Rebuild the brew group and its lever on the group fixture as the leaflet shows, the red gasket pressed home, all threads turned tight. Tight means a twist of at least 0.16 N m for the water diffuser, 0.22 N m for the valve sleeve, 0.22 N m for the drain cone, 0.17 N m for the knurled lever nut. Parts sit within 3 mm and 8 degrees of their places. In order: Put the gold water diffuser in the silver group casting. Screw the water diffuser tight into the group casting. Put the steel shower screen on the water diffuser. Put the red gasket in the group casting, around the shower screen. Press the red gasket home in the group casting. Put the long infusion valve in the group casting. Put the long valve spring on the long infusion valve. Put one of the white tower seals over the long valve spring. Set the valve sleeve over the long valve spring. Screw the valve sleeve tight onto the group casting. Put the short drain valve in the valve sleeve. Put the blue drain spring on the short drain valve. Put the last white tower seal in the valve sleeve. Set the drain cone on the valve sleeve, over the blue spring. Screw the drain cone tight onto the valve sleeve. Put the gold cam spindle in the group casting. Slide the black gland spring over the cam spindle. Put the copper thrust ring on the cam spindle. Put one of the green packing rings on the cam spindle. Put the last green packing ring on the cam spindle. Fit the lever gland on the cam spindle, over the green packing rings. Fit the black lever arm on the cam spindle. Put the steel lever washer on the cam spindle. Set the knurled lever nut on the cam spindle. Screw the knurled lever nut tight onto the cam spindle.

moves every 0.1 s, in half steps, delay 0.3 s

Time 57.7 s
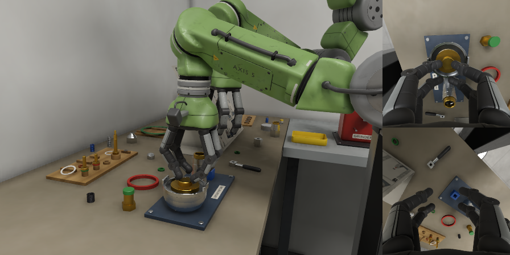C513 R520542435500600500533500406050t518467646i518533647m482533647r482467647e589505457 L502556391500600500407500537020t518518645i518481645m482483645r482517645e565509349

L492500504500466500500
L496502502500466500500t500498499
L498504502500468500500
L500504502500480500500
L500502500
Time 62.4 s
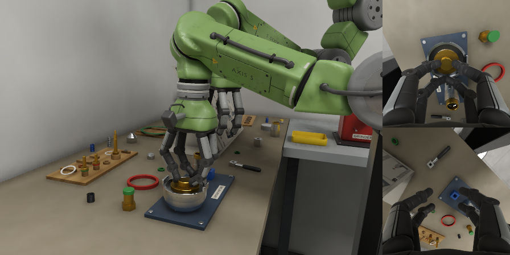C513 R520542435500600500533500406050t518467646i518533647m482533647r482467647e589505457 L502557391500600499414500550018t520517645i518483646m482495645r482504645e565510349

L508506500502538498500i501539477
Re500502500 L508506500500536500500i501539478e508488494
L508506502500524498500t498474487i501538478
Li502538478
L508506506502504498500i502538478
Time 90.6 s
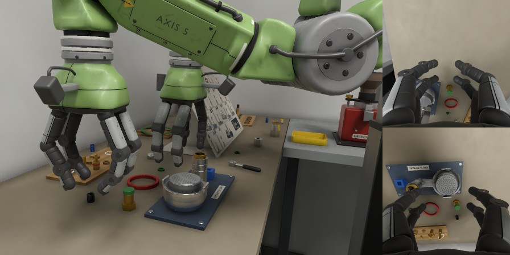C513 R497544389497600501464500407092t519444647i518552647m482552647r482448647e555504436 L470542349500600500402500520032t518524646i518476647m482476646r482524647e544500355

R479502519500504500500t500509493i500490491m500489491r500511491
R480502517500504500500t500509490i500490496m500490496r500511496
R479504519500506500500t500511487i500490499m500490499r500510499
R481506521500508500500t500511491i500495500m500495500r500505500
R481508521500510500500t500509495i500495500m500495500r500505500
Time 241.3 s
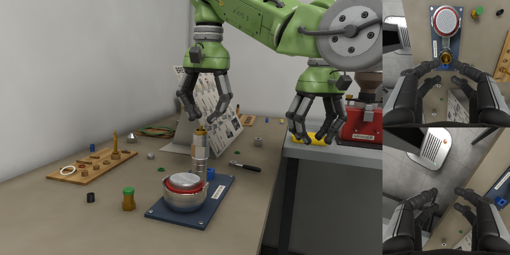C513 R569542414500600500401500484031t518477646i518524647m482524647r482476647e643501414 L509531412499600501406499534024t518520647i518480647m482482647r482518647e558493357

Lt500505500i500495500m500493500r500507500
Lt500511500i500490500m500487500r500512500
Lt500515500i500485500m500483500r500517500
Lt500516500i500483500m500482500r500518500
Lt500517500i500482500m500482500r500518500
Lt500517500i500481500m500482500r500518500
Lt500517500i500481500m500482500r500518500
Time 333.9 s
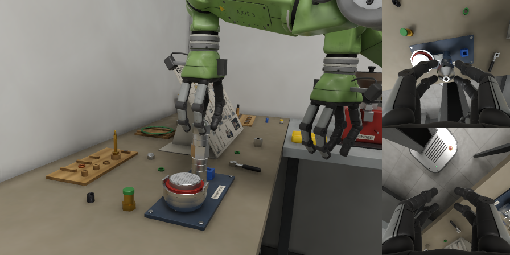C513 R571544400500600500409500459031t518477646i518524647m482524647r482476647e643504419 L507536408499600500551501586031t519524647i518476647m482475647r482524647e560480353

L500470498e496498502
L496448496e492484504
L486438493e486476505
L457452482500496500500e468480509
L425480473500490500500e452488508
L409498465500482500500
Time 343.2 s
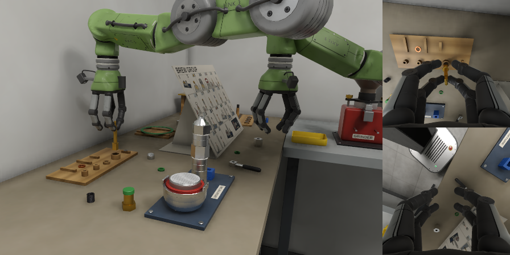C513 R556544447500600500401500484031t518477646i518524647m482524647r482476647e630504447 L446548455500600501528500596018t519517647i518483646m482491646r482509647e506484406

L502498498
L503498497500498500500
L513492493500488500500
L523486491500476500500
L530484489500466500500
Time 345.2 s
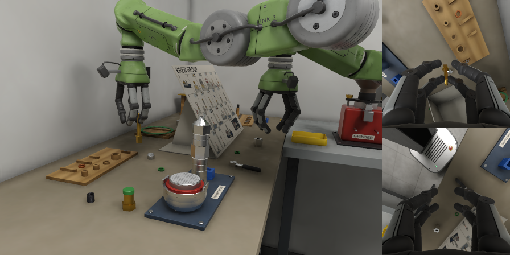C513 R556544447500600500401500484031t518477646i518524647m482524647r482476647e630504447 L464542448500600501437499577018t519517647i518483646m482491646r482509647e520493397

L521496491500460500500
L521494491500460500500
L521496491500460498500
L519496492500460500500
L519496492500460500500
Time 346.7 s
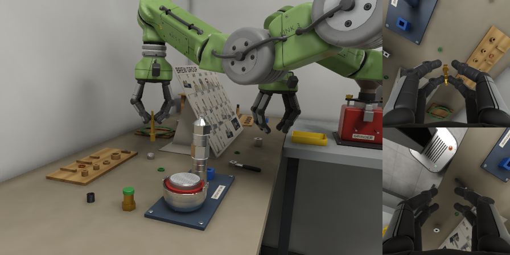C513 R556544447500600500401500484031t518477646i518524647m482524647r482476647e630504446 L478540443498600500402498480018t519517647i518483646m482491646r482509647e530501391

L519496492500460500500
L519496492500460500500
L519496492500460500500
L519496492500462500500
L517496492500462500500
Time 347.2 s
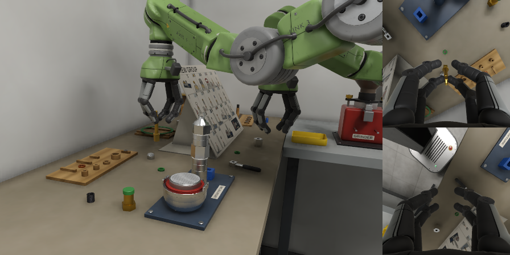C513 R556544447500600500401500484031t518477646i518524647m482524647r482476647e630504446 L482539441498600500415498447018t519517647i518483646m482491646r482509647e533501388

L516498490498460500500
L519498492500460500500
L519496492500460500500
L518496490500460500500
L518496490500460500500
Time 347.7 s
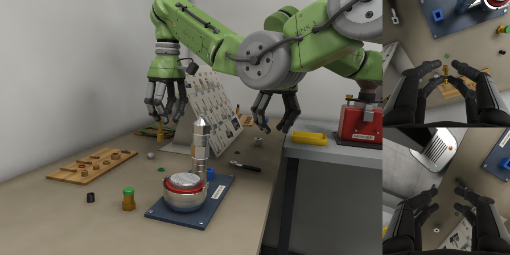C513 R556544447500600500401500484031t518477646i518524647m482524647r482476647e630504446 L486538439498600498439498421018t519517647i518483646m482491646r482509647e536502386

L520496489500460500500
L520496489500460498500
L518496490500460500500
L519498492500460500500
L519498492498460500500
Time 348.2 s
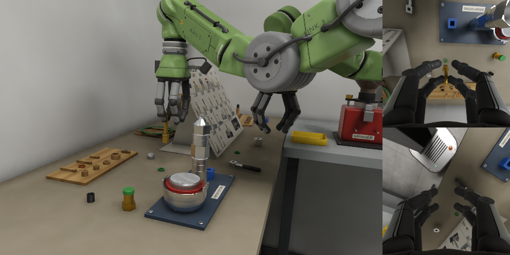C513 R556544447500600500401500484031t518477646i518524647m482524647r482476647e630504446 L491538436499600498471498404018t519517647i518483646m482491646r482509647e539503384

L520498489498462500500
L520498489500462500500
L520498489500460500500
L520500489500460500500
L520500489500460500500
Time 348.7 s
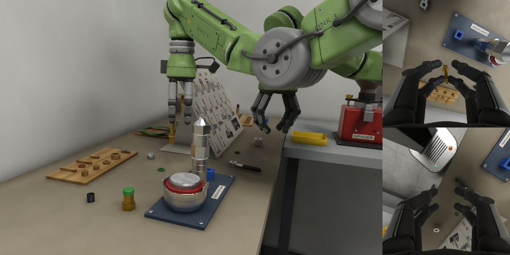C513 R556544447500600500401500484031t518477646i518524647m482524647r482476647e630504446 L495537434499600497506497400018t519517647i518483646m482491646r482509647e542501381

L522502489500460500500
L522502489500460500500
L522504489500460500500
L523504491500460500500
L525506492500460498500
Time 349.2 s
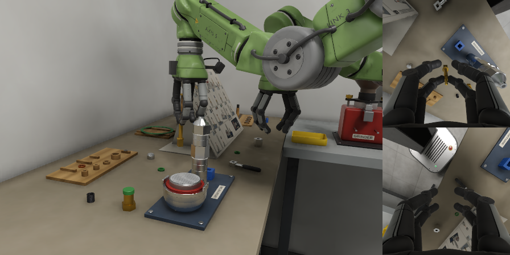C513 R556544447500600500401500484031t518477646i518524647m482524647r482476647e630504446 L500538432500600497538497407018t519517647i518483646m482491646r482509647e545501377

L525508492500460498500
L525508492500462500500
L527510494500462500500
L530510495500460500500
L532514495500460500500
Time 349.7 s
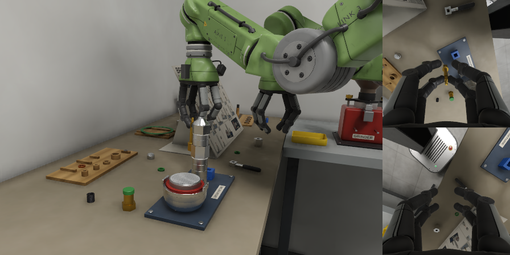C513 R556544447500600500401500484031t518477646i518524647m482524647r482476647e630504446 L506540430502600497570497429018t519517647i518483646m482491646r482509647e549502374

L529516493500462500500
L521522495500470498500
L514526497500478498500
L508518498
hold
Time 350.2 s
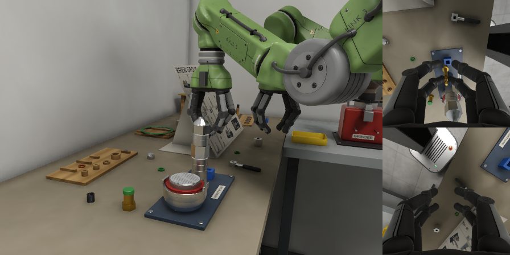C513 R556544447500600500401500484031t518477646i518524647m482524647r482476647e630504446 L514543429502600498590497457018t519517647i518483646m482491646r482509647e552506370

L500500500
hold
hold
hold
hold
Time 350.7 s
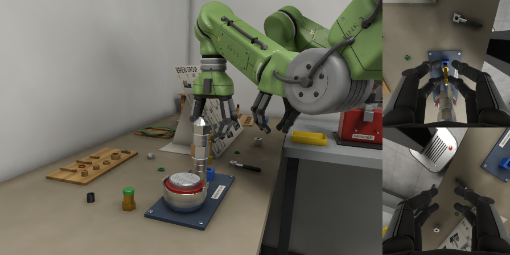C513 R556544447500600500401500484031t518477646i518524647m482524647r482476647e630504446 L515546428503600498593496463018t519517647i518483646m482491646r482509647e553509369

hold
hold
L502500500
hold
L500500500
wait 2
L502504498
L502508498
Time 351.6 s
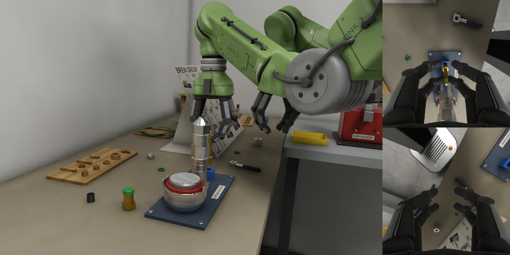C513 R556544447500600500401500484031t518477646i518524647m482524647r482476647e630504446 L515547429503600498593496463018t519517647i518483646m482491646r482509647e553509369

L502510498
L502508500500498502500e503502495
L502508500e503500495
L502508500
L500508500
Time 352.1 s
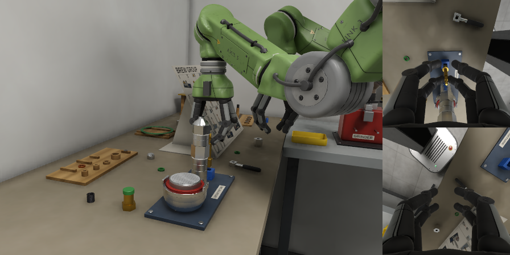C513 R556544447500600500401500484031t518477646i518524647m482524647r482476647e630504446 L515548428503600498593496463018t519517647i518483646m482491646r482509647e553511369

L500508500
hold
hold
hold
L502506498
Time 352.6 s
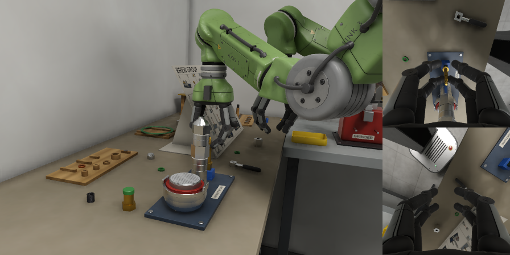C513 R556544447500600500401500484031t518477646i518524647m482524647r482476647e630504446 L515550428503600498593497464018t519517647i518483646m482491646r482509647e553512368

L502510498
L502512498
L500510500
hold
hold
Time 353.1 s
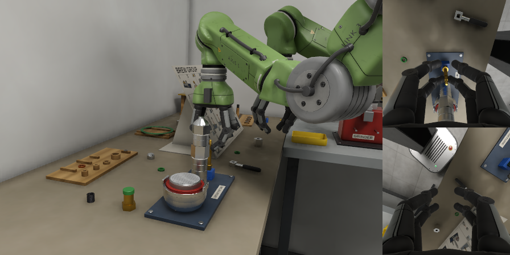C513 R556544447500600500401500484031t518477646i518524647m482524647r482476647e630504446 L515552428503600498593497464018t519517647i518483646m482491646r482509647e553513368

hold
Lm500487500r500513500
Lm500486498r500514498
Lm500487498r500513498
Lm500494500r500506500
Lm500501502r500499501
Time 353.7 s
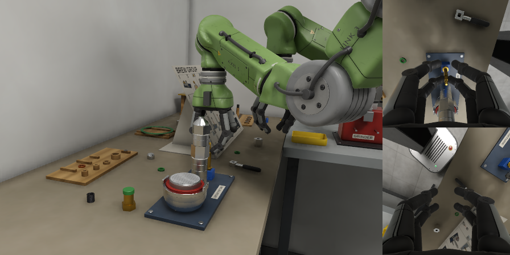C513 R556544447500600500401500484031t518477646i518524647m482524647r482476647e630504446 L515553428503600498593497464018t519517647i518483646m482490646r482511646e553513368

Lm500504502r500496502
Lr500496501
hold
hold
hold
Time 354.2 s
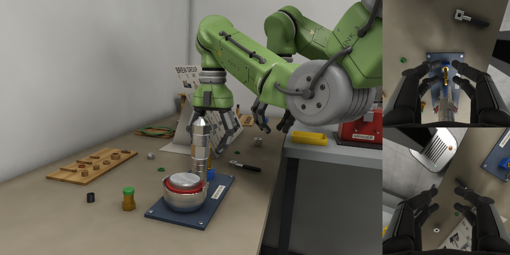C513 R556544447500600500401500484031t518477646i518524647m482524647r482476647e630504446 L515553428503600498593497464018t519517647i518483646m482479646r482521646e553513368

hold
hold
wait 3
L502492500
L502484500
L502472500
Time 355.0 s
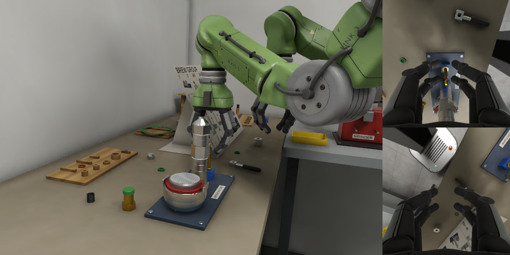C513 R556544447500600500401500484031t518477646i518524647m482524647r482476647e630504446 L515553428503600498593497464018t519517647i518483646m482482646r482518647e553513368

L500462498
L500466498
L500476500
Re500502500 L502488500e500480500
hold
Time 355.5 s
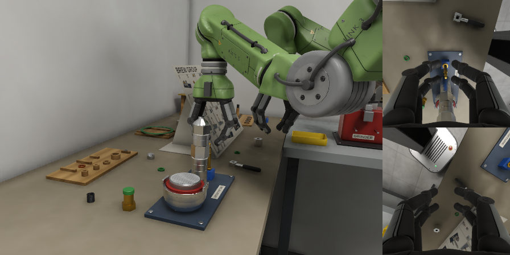C513 R556544447500600500401500484031t518477646i518524647m482524647r482476647e630504446 L515547428502600499593497464018t519517647i518483646m482482646r482518647e553510368

hold
hold
Lt500503500i500497500m500498500r500502500
Lt500509500i500491500m500492500r500508500
Lt500514500i500486500m500487500r500513500
Lt500516500i500483500m500483500r500516500
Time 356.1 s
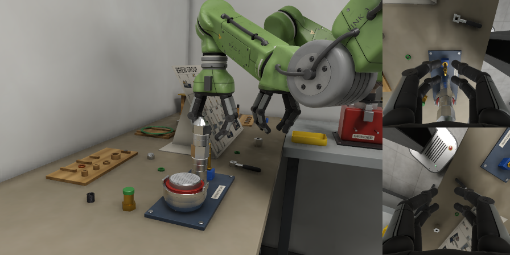C513 R556544447500600500401500484031t518477646i518524647m482524647r482476647e630504446 L515545428503600498593497464018t519517647i518483646m482482646r482518647e553507368

Lt500517500i500482500m500482500r500518500
Lt500517500i500482500m500482500r500518500
Lt500517500i500481500m500482500r500519500
Lt500514499i500481500m500482500r500518500
Lt500516500i500482500m500482500r500518500
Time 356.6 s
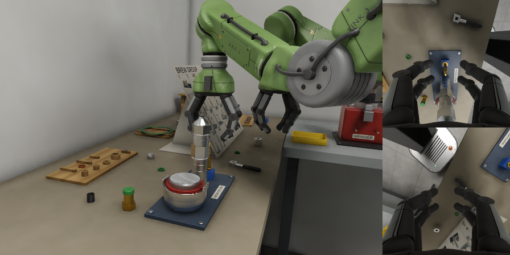C513 R556544447500600500401500484031t518477646i518524647m482524647r482476647e630504446 L515545428503600498593497464056t519537647i518465646m482464647r482535647e553507368

Lt500516500i500482499m500482499r500518499
Lt500516500i500485499m500484499r500516499
Li500490500
Li500496500r500504500
hold
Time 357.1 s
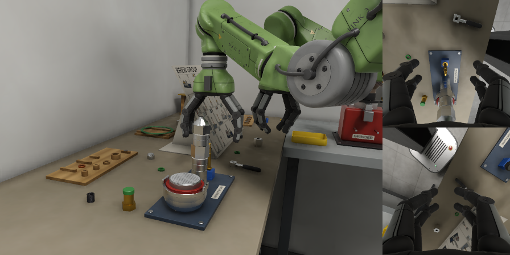C513 R556544447500600500401500484031t518477646i518524647m482524647r482476647e630504446 L515545428503600498593497464112t519564647i518436647m482436647r482564647e553507368

Lt500501499
L498496500t500494500i500504500m500505501r500496500
L488488501t500488500i500509500m500510501r500491500
L472480502t500488500i500512500m500513500r500488500
L448478504t500491500i500511500m500511500r500489500
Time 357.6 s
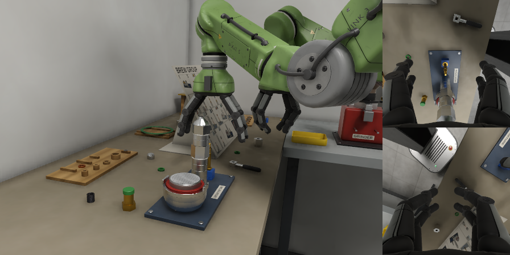C513 R556544447500600500401500484031t518477646i518524647m482524647r482476647e630504446 L515545428503600498593497464126t519574647i518426646m482426646r482574647e553507368

L425480503t500494500i500511500m500511500r500489500
L410488494t500496500i500511500m500511500r500489500
L404496485500502500500t500496500i500512500m500511500r500489500
L406506472t500494500i500512500m500511500r500489500
L410514463500504502500t500493500i500512500m500511500r500489500
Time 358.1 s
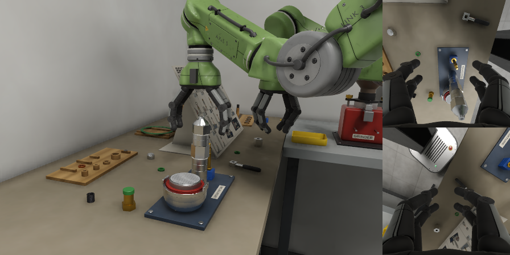C513 R556544446500600500401500484031t518477646i518524647m482524647r482476647e630504446 L505541429503600498593497464100t519558647i518442647m482442647r482558647e549503373

L415522451501506504500t500492500i500512500m500511500r500489500
L420526444501508506500t500491500i500512500m500512500r500488500
L425530439501508506500t500491500i500512500m500512500r500488500
L428534436501508504500t500491500i500512500m500512500r500488500
L434538435501508504500t500490500i500512500m500513500r500487500
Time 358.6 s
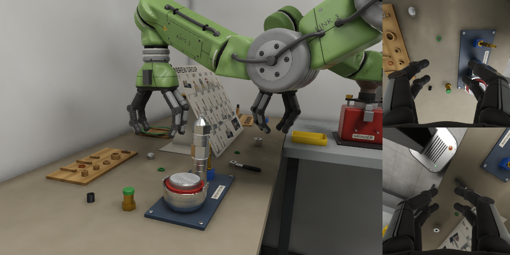C513 R556544447500600500401500484031t518477646i518524647m482524647r482476647e630504446 L481543422503600498592496461072t519549647i518460647m482459647r482541647e538503379

L438540434501508504500t500488500i500506500m500506500r500494500
L445540439t500488500i500505500m500506500r500494500
L453540447500502502500t500488500
L469538464t500487496i500522492m500522492r500477492
L485532481t500498500i500501500m500501500r500498500
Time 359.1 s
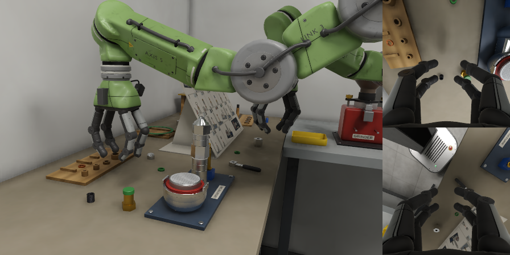C513 R556544447500600500401500484031t518477646i518524647m482524647r482476647e630504446 L462552406501600500589499455040t519533647i518477647m482476647r482524647e531507377

L496518493t500500501m500496501
L502506500
hold
Lr500502500
hold
